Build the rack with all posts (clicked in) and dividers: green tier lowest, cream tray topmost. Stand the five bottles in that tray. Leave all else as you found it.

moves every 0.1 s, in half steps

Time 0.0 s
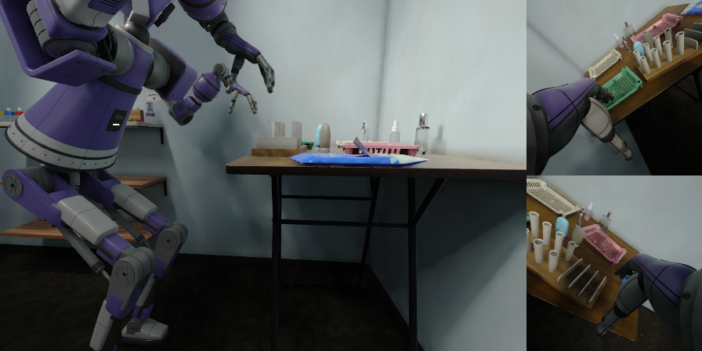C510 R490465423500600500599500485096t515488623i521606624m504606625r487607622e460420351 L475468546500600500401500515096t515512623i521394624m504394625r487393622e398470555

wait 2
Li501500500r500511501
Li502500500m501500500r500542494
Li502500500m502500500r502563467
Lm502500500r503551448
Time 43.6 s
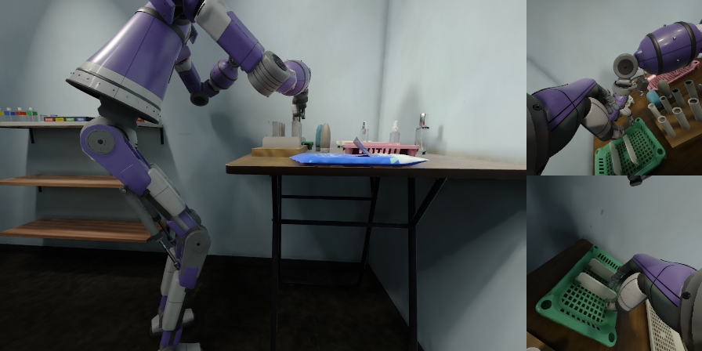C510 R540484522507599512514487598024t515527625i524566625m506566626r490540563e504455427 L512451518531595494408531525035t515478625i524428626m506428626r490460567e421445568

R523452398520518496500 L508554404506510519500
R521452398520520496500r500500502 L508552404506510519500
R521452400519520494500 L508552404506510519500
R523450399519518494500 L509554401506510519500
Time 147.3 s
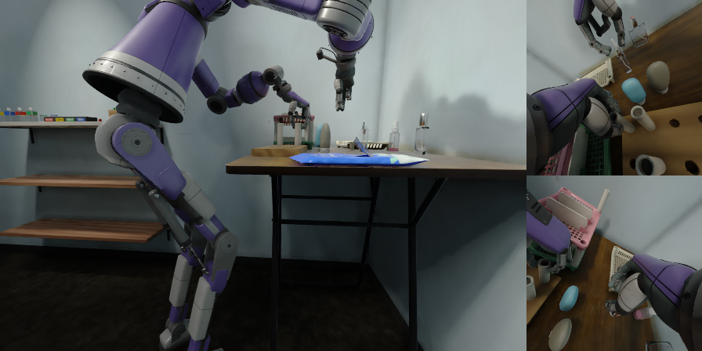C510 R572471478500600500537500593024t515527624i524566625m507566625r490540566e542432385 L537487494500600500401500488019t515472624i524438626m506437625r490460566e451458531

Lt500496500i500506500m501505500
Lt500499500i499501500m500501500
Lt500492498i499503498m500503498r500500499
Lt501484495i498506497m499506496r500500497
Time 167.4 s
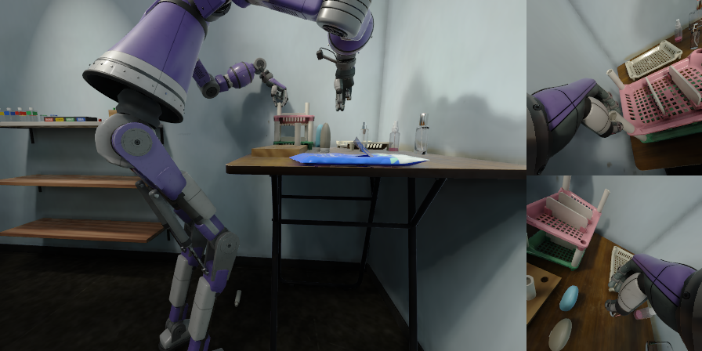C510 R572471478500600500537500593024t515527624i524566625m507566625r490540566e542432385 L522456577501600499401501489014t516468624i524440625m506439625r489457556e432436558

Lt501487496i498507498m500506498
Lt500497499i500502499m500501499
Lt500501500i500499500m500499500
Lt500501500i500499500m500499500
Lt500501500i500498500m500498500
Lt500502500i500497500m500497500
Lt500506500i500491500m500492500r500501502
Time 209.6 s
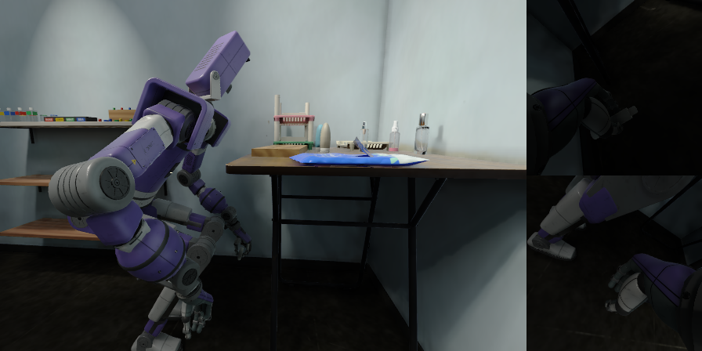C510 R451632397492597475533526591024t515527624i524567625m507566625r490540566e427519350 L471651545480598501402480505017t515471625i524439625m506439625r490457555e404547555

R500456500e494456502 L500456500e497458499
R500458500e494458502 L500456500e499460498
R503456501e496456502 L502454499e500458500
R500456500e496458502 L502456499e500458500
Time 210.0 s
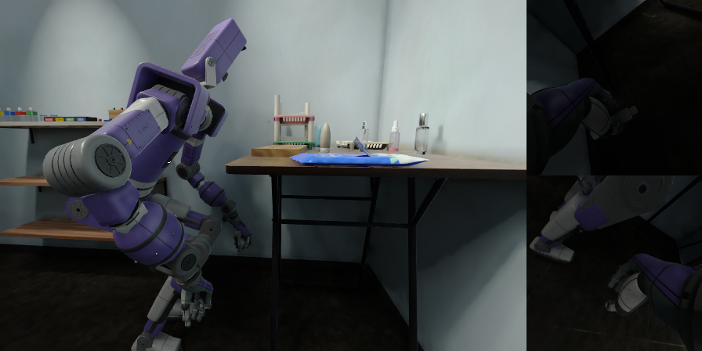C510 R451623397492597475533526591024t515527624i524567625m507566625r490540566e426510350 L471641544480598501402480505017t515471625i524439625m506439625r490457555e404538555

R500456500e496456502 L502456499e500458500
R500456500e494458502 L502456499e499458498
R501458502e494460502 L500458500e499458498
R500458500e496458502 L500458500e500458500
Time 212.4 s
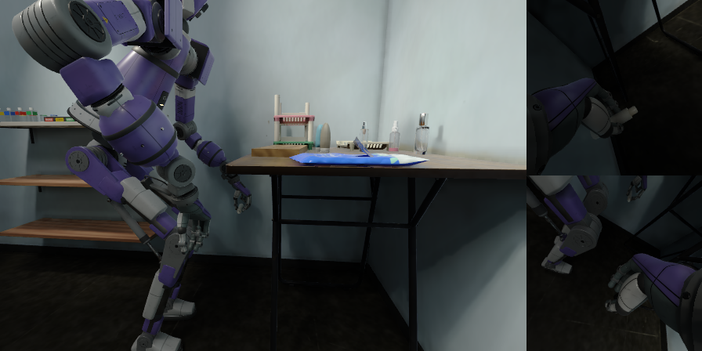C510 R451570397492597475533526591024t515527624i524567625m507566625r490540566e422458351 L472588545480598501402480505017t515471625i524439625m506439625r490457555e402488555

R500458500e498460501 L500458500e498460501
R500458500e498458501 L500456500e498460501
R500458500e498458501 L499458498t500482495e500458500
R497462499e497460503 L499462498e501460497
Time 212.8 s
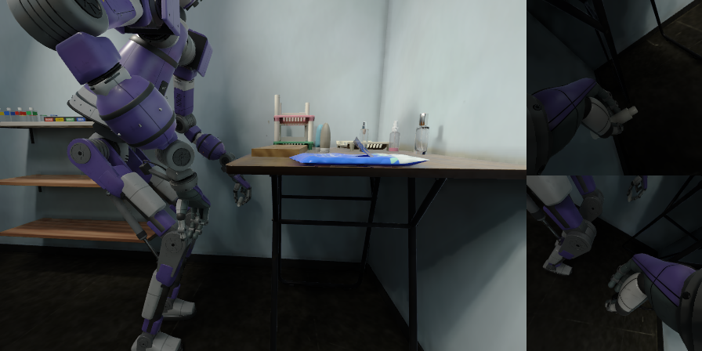C510 R451561397492597475533526591024t515527624i524567625m507566625r490540566e422449351 L472579545480598501402480505017t515471625i524439625m506439625r490457555e401479555

R497470499e498468505 L498470501e505464496
R500476500e498474505 L498476501e503470497
R498484501501500502500e499484503 L498484501501500502500e502480499
R496490502 L497490499e500490500
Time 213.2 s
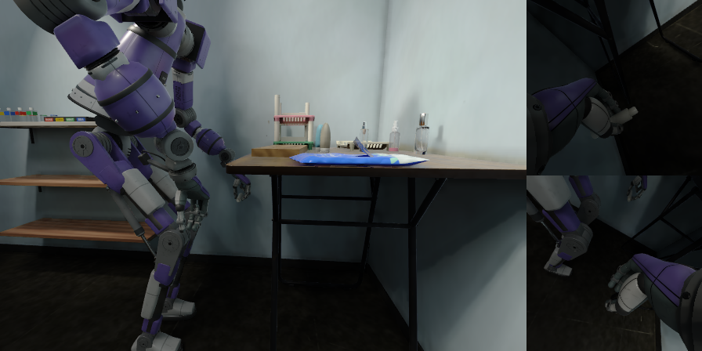C510 R451556397492597475533526591024t515527624i524567625m507566625r490540566e421444352 L471574545480598501402480505017t514471625i523439625m506439625r490457555e402473554

Le498496501
L498498501
hold
hold
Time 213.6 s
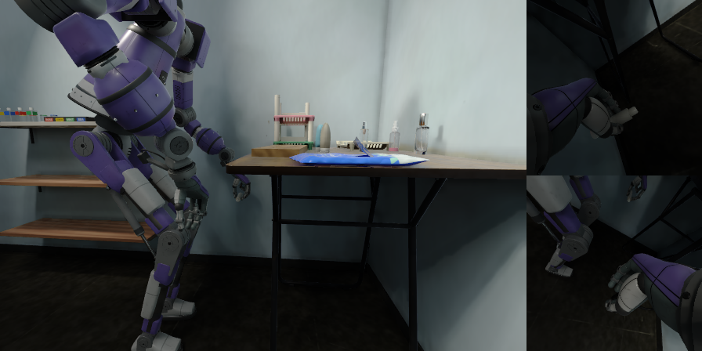C510 R450555397491597475533526591024t515527624i524567625m507566625r490540566e421443352 L471574545479598501402479504017t514471625i523439625m506439625r490457555e401473554

R502482516498500501500t500498500i500502500m500502500 L499484483499508498500
R505462533495500504500t500493500i500507500m500508500 L495466461497516499500
R509440553492500506500t500491500i500508500m500509500 L490448439497526497500
R513426564490502506500 L488436425498532494500
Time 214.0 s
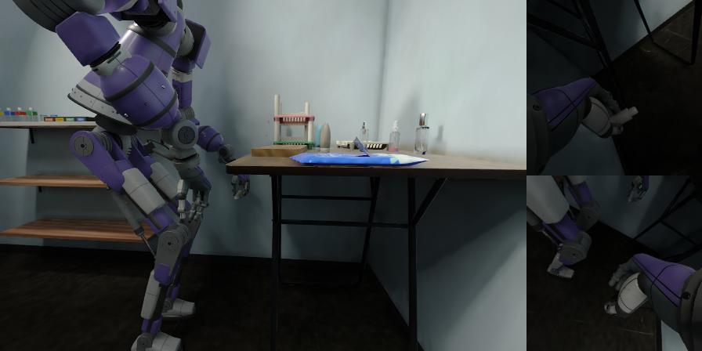C510 R451549403489595472532530590036t515522624i524572625m507572625r490540566e420443352 L470568538481598502403481515017t514471625i523439625m506439625r490457555e398471556

R513416573488502507500 L486428415498536494500
R513416573486502508500 L486426413496536495500
R514414574486500508500 L486426413497536497500
R515414574488500507500 L486426413497536497500
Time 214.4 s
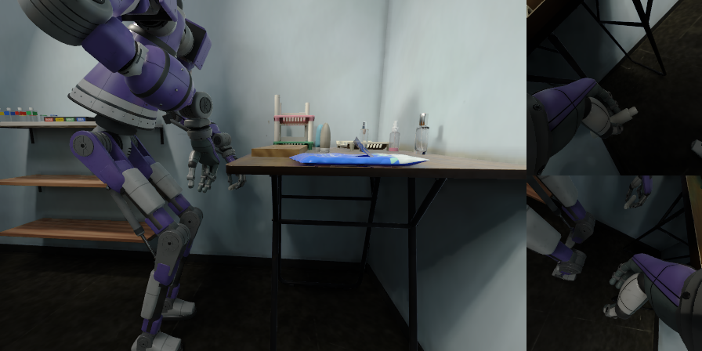C510 R453531418484592464531539586042t515518624i524575625m507575625r490540566e423447354 L467553520485599505410485540017t514471625i523439625m506439625r490457555e395467560

R520414570488502507500 L486426413496536495500
R529412566487504510500 L486426413496538495500
R541410557492508512500 L486426413496538495500
R552412548498512512500 L486426415496536495500
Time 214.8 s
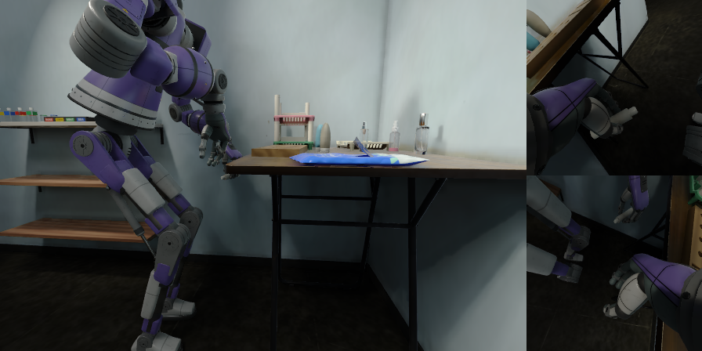C510 R459512432477588458531547582042t515518624i524575625m507575625r490540566e434458364 L464537502491599506423489563017t514471625i523439625m506439625r490457555e397467562

R562414535505520513500 L486426413496536495500
R572416527510524513500 L486426413496536495500t502482495
R581418518512526512500 L487424412496538495500
R583424513514526512500 L491426415496536495500
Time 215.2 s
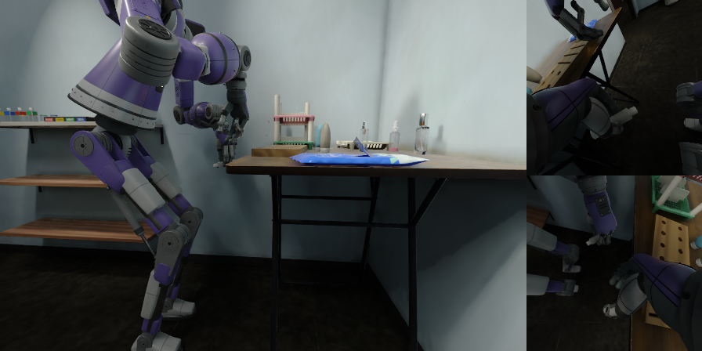C510 R473495438464587468540546579042t515518624i524575625m507575625r490540566e447459371 L461522484496600506441493581017t515471625i523439625m506439625r490457555e403471558

R584424510514526512500e562478518 L499424418496538495500
R584422510514526512500e567460509 L508424425496538495500
R584424510512526512500e566458512 L519430440498534490500
R586424510512526512500e562454513 L528434452498532484500
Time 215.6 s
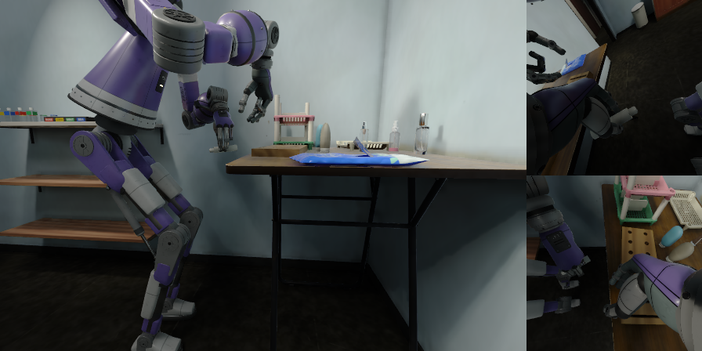C510 R490479441451586484550543575042t515518624i524575625m507575625r490540566e461452374 L463507468503600504464497593017t515471625i523439625m506439625r490457555e417477550

R584424510513526510500e560452514 L536438461495530478500
R584422510513526510500e555456518 L543440469496528474500
R584422509514526512500e552460526 L550440475495528472500
R584424509514526512500e550448522 L559440480495528472500
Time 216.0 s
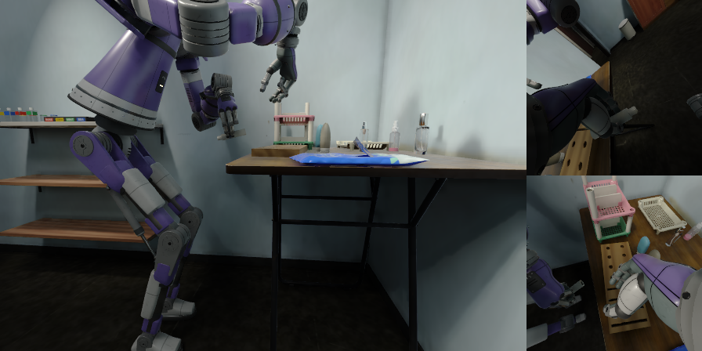C510 R507463444443582501560541569042t515518624i524575625m507575625r490540566e472443378 L472494461521598499485504599017t515471625i523439625m506439625r490457555e430478545

R582426509511526511500e548444521 L563442485495526472500
R577430509510524509500 L566442486497526471500e566484492
R564442508509520507500 L566442486497528471500
R545460505507514506500 L566444486496528474500
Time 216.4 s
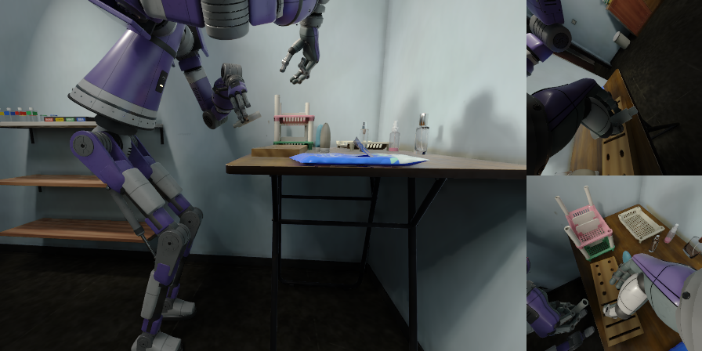C510 R522448446438577517568541561042t515518624i524575625m507575625r490540566e481434384 L486482458539592491505507600017t515471625i523439625m506439625r490457555e444474544

R523478503 L567442485495528472500
R507494501 L566444486495526472500
L568442487497528471500
L564446488497526473500
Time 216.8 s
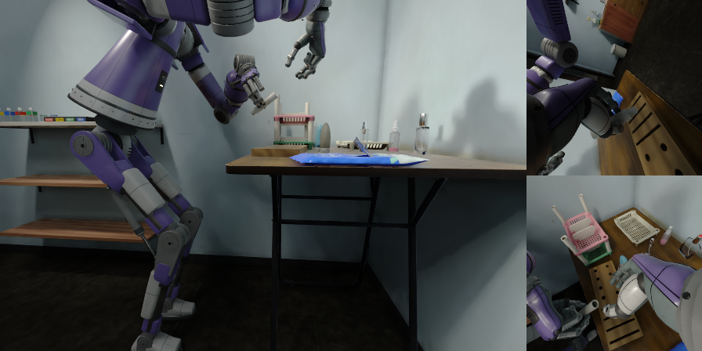C510 R525446447438576520569541560042t515518624i524575625m507575625r490540566e483432385 L500470454554582479527507596017t515471625i523439625m506439625r490457555e458468544

L554452490496522476500
L542464491497518482500
L524480495498510490500
hold
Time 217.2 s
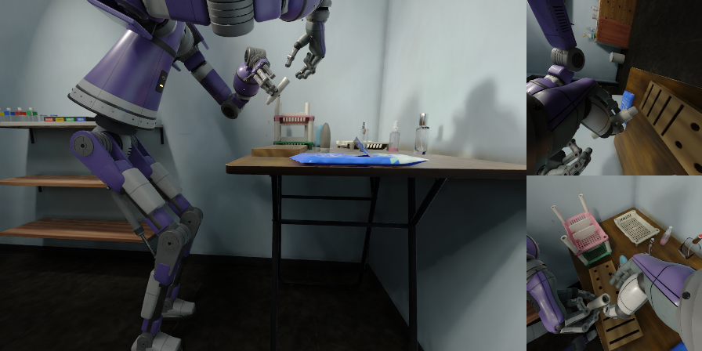C510 R525446447438576520569541560042t515518624i524575625m507575625r490540566e483432385 L510462452561574471539504592017t515471625i523439625m506439625r490457555e465462544

hold
hold
hold
R496510502503502503500t500503500i500497500m500497500
R493520503506502508500t501505500i499497500
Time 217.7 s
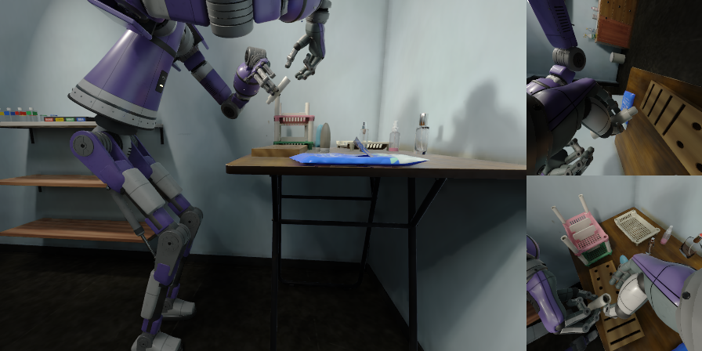C510 R525447447437575521569541560039t515519624i524573625m507574625r490540566e483432385 L510462452561574471539504592017t515471625i523439625m506439625r490457555e465462544

R489526505506502510500t500502500i500498500
R489524505506502508500t500505499i500497499m500498499
R487522505t500500501i501500500m499500500
R483520507i500501500
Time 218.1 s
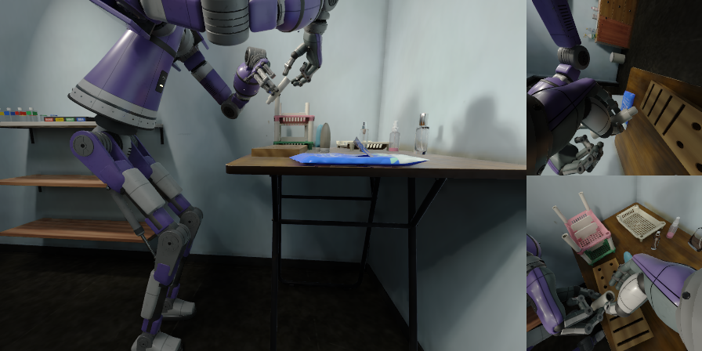C510 R522452448434571524568542560034t515523624i524571625m506572625r490540566e481436385 L510462452561574471539504592017t515471625i523439625m506439625r490457555e465462544

R483518507t500498501
R484516504t500499500
R490510502m501500500
R496504502
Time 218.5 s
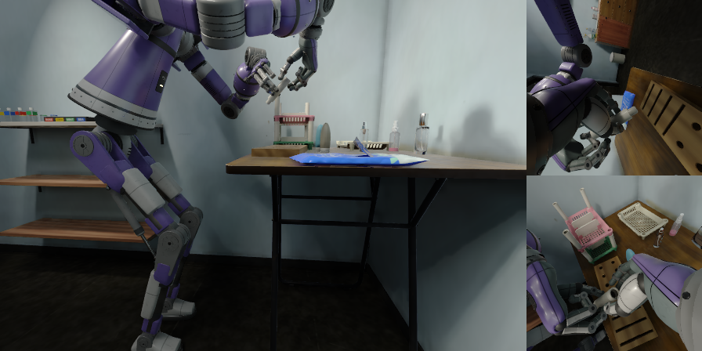C510 R519454449434571524568542560036t515521625i524573625m506572625r490540566e479439383 L510462452561574471539504592017t515471625i523439625m506439625r490457555e465462544

hold
hold
Rt500506500i500495500m500495500
hold
Ri500495500m500495500
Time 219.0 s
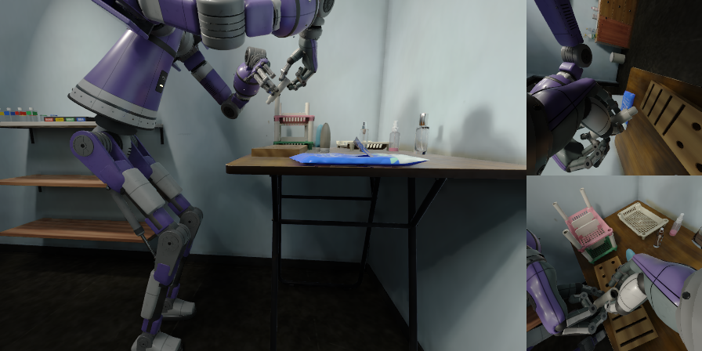C510 R519454449434571524568542560027t515526625i524568625m507568625r490540566e479439384 L510462452561574471539504592017t515471625i523439625m506439625r490457555e465462544

Rt500505500i500495500m500495500
Rt500505500i500495500m500495500
Rt500501500i500495500m500495500
Rt500499500i500495500m500495500
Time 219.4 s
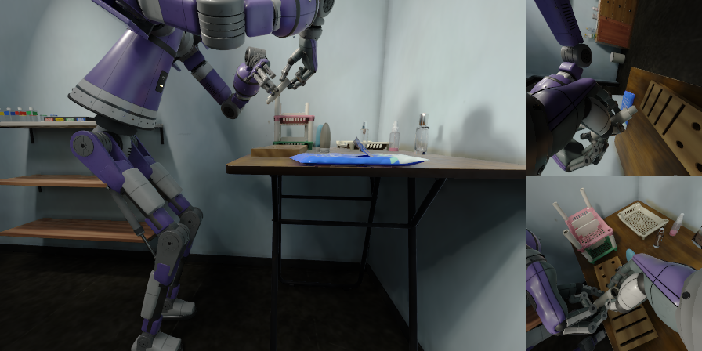C510 R519454449434571524568542560019t515528625i524563625m507562625r490540566e479439384 L510462452561574471539504592017t516471625i523439625m506440625r490457555e465462544

Ri500495500m500495500
Ri500495500m500494500
Rt500506498i499499499m500499499
Rt501515496i499497498m499497497r500500498
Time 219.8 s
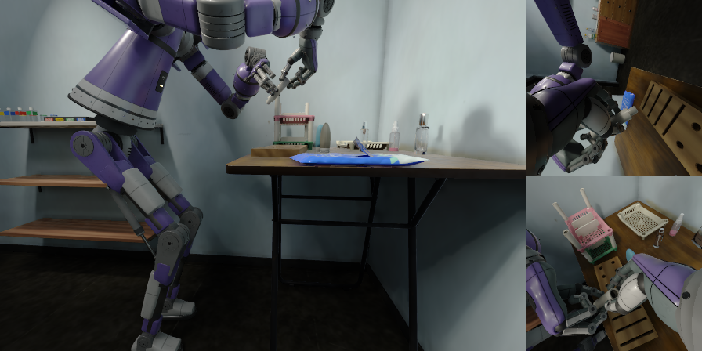C510 R519454449434571524568542560017t515527625i524560625m507559626r490540566e479439384 L510462452561574471539504592017t515471625i523439625m506439625r490457555e465462544

Rt502521494i498494497m499494496r500500497
Rt502521494i499491497m499491496
Rt502519494r500500497
Ri498490497r500500497
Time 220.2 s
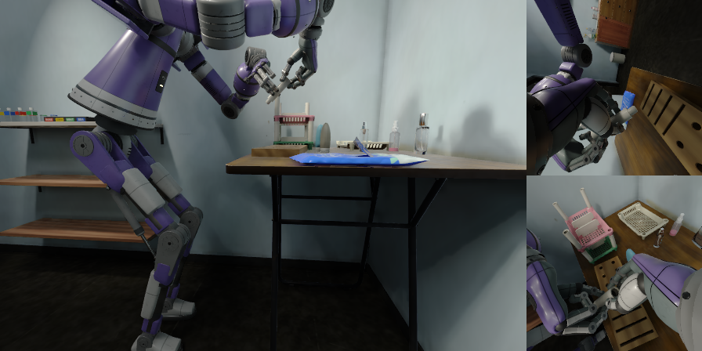C510 R519454449434571524568542560014t515530624i524560625m506560625r490540562e479439384 L510462452561574471539504592017t515471625i523439625m506440625r490457555e465462544

hold
Ri498491497r500501497
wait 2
Rt501518494r500501498 Lt500491498i499505499m500504499
Lt499500500i500501500m500501500
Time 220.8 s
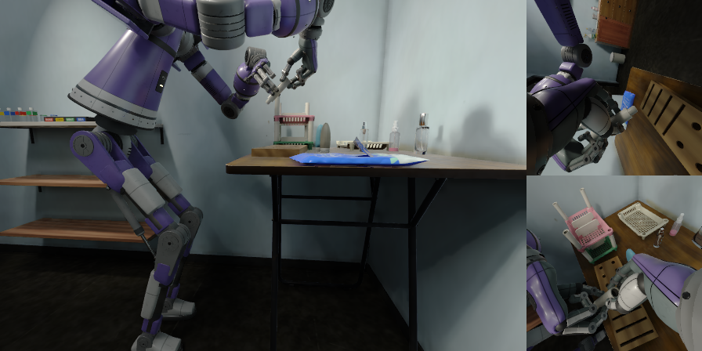C510 R519454449434571524568542560014t515530624i524560625m506560625r490541558e479439384 L510462452561574471539504592017t515472625i523439625m506439625r490457555e465462544

Lt500501500i500499500m500499500
Rr500501499 Lt500501500i500498500m500498500
Lt500501500i500497500m500497500
Lt500502500i500497500m500497500
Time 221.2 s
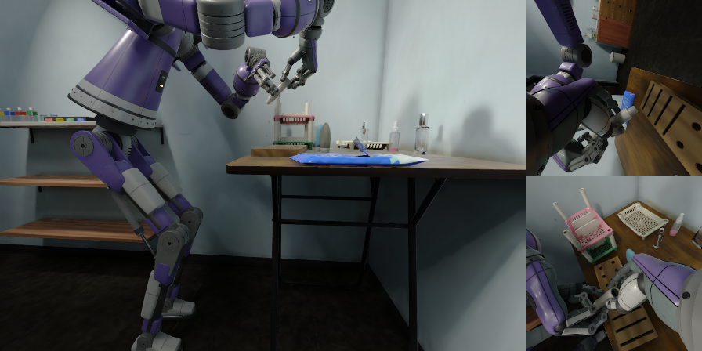C510 R519454449434571524568542560014t515530624i524560625m506560625r490543556e479439384 L510462452561574471539504592022t515474625i523437626m506437626r490457555e465462544

Lt500507500i500492500m500491500r500501504
Lt500507500i500490500m500490500r500501505
Lt500505499r500501505
Lr500501506
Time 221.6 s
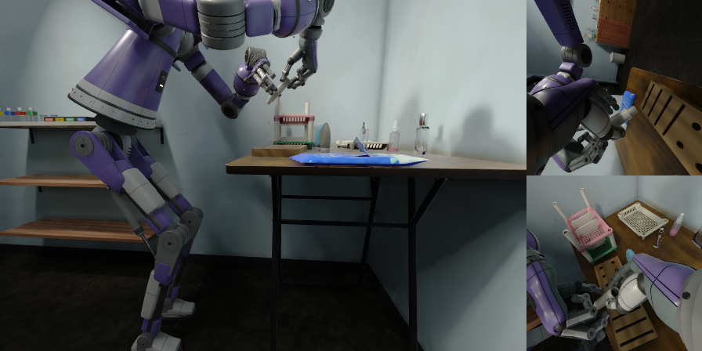C510 R519454449434571524568542560014t515530624i524560625m506560625r490543556e479439384 L510462452561574471539504592038t515480625i523427626m506427626r490458560e465462544

Lr500501505
Lr500501504
hold
hold
L498498501r500500501
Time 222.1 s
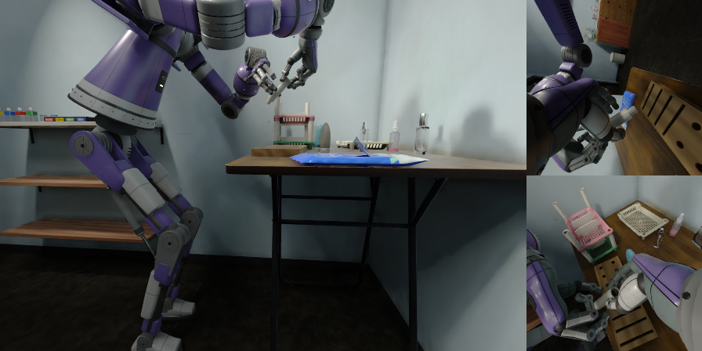C510 R519454449434571524568542560014t515530624i524560625m506560625r490543556e479439384 L510462452561574471539504592040t515481624i523426626m506426626r490460565e465462544

hold
hold
L498498501
L496494502
L492490506
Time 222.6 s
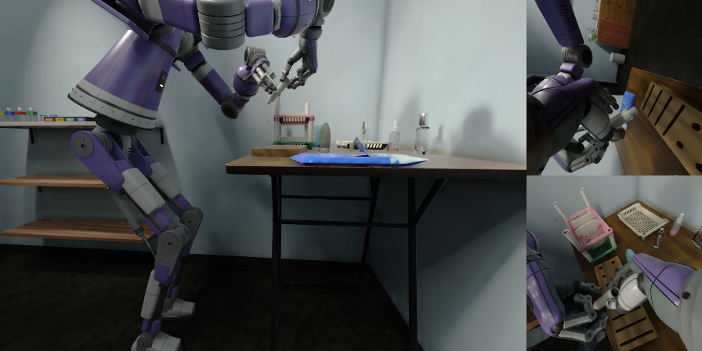C510 R519454449434571524568542560014t515530624i524560625m506560625r490543556e479439384 L509461453561574471539504592040t515481624i523426626m506426626r490460566e465462544

L486482508
L479474511
L475470513
L475472513e503496503
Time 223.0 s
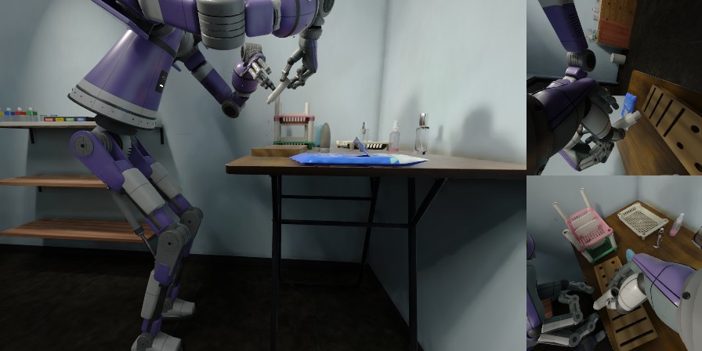C510 R519454449434571524568542560014t515530624i524560625m506560625r490543556e479439384 L505456455561574471539504592040t515481624i523426626m506426626r490460566e465461546

L478474509e504498500
L483478507e504496500
L489486505
hold
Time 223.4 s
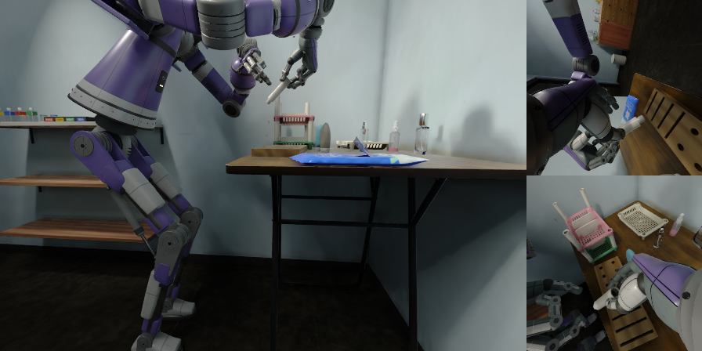C510 R519454449434571524568542560014t515530624i524560625m506560625r490543556e479439384 L501452456561574471539504592040t515481624i523426626m506426626r490460566e466460546

hold
hold
R505492502497498488500 L503488507494494507500
R513484505492494475500 L507478517488486514500
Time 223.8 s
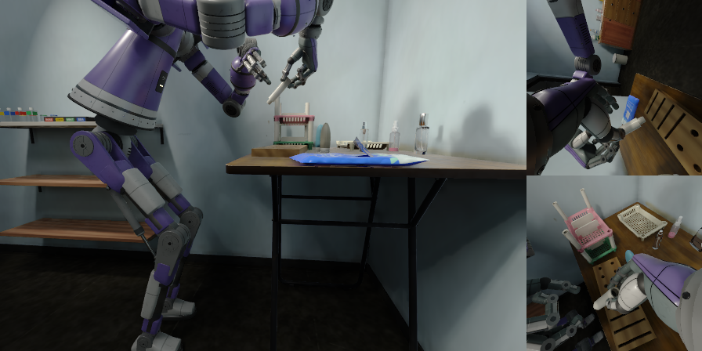C510 R520454449438575523569539560014t515530624i524560625m506560625r490543556e479439383 L502450457559575470537508593040t515481624i523426626m506426626r490460566e466460547

R516480508490492465500 L507470523482482520500
R517480510489492463500 L508470525481480523500
R516480508489492463500 L508470525481480523500
R518480508491492463500 L510468524481480523500
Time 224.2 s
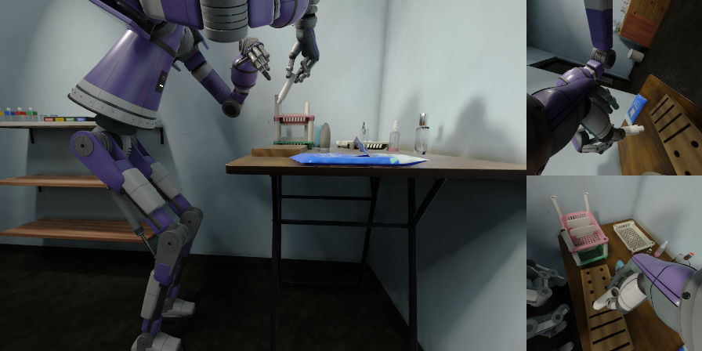C510 R525450451458590513574526562014t515530624i524560625m506560625r490543556e480436383 L503444462551580468521525595040t515481624i523426626m506426626r490460566e464460549

R516480508491492463500 L508468525481480521500
R516480508491492463500 L508468525481480521500
R515480509489492463500 L507470523481480523500
R516482508489492463500 L510470524481480523500
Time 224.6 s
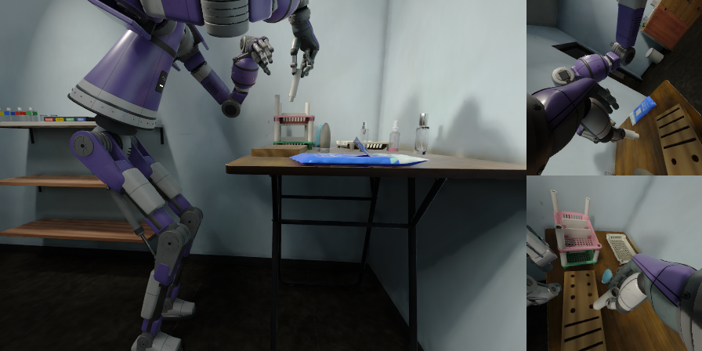C510 R529446452483598505575510565014t515530624i524560625m506560625r490543556e480434382 L504438467543582463502540592040t515481624i523426626m506426626r490460566e463460551

R516484508491492467500 L510470524481480523500
R514486507494494470500t500517494i498490496 L508470525481480521500
R506490504496496480500 L508470525481478521500
L508470525481480523500e497504497
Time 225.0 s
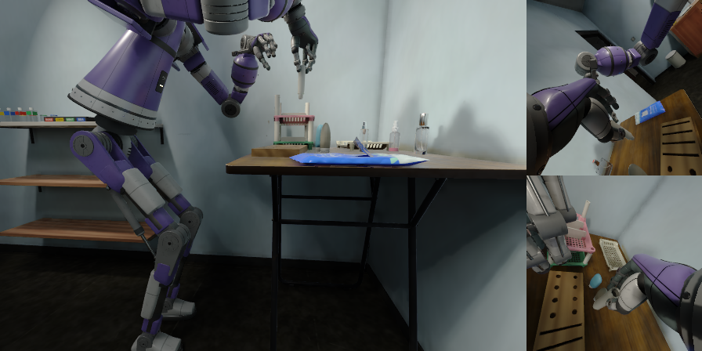C510 R532444453500600500573500568014t513530624i523559625m506560625r490543556e480433382 L506431472536583458482551584040t515481624i523426626m506426626r490460566e462461552

L510470524481480523500
Rt503518495 L510470524481480523500
L507472523482480520500
R500500500 L506476519485484517500
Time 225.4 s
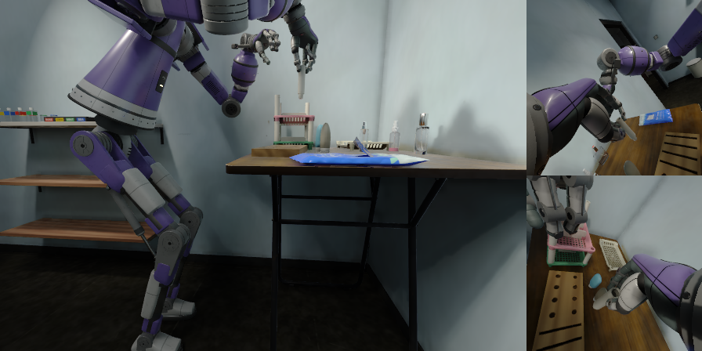C510 R532444453500600500573500568014t514530624i523559625m506559625r490543556e480433382 L507425477530582451462557573040t515481624i523426626m506426626r490460566e462461552

L503486512
L502496504497496503500
L500500500
hold
B500500501
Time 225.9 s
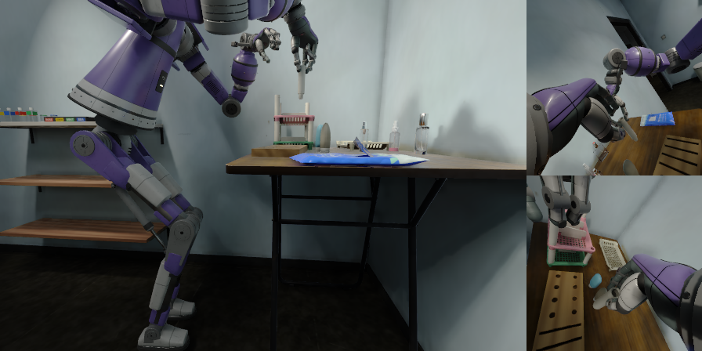C510 R532444453500600500573500568014t514530624i523559625m506559625r490543556e480433382 L507424478529582450459557571040t515481624i523426626m506426626r490460566e462461552

B504500509
B511500523
B519499540
B526499555
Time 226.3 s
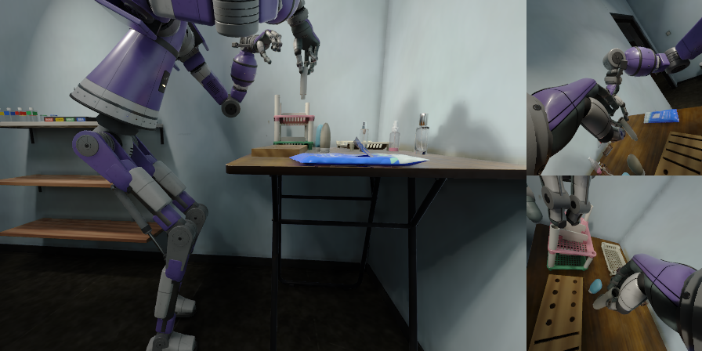C510 R536444461500600500569499572014t514530624i523559625m506559625r490543556e489433386 L510424484532582452455558568040t515481624i523426626m506426626r490460566e460461555

B531500566
B534500571
B534500572
B532500568
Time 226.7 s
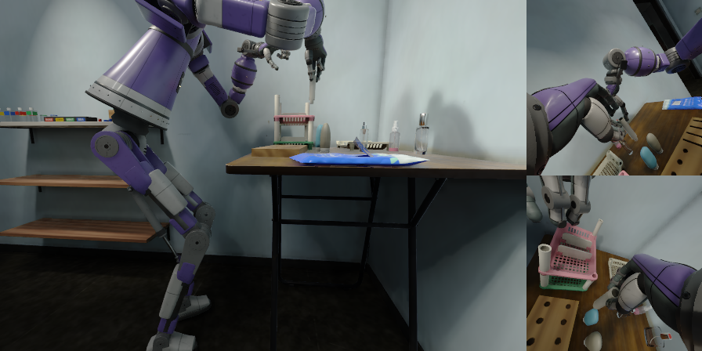C510 R549444489500600500553500584014t514530624i523559625m506559625r490543556e517433406 L519424506541582459442557558040t515481624i523426626m506426626r490460566e456461566

B528500559
B523500548
B515500532
B506500515
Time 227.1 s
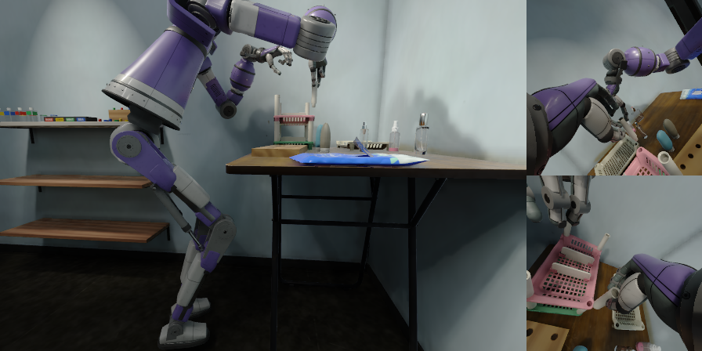C510 R555444510500600500541500591014t514530624i523559625m506559625r490543556e535433423 L523424523546582465434557549040t515481624i523426626m506426626r490460566e451461573

hold
hold
hold
hold
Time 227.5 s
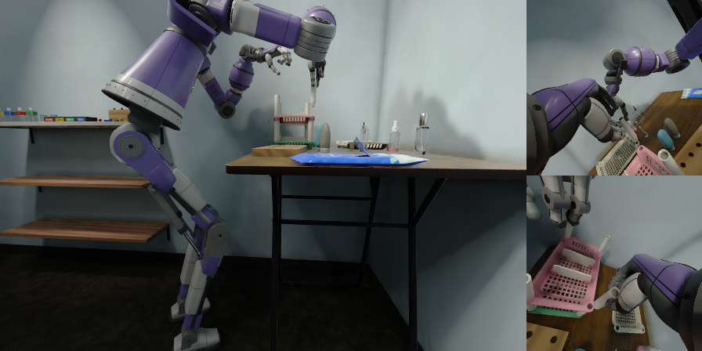C510 R554444510500600500541500591014t514530624i523559625m506559625r490543556e535433424 L522424523546582466434557549040t515481624i523426626m506426626r490460566e450461573

hold
hold
R498508501
R498520505t504519494
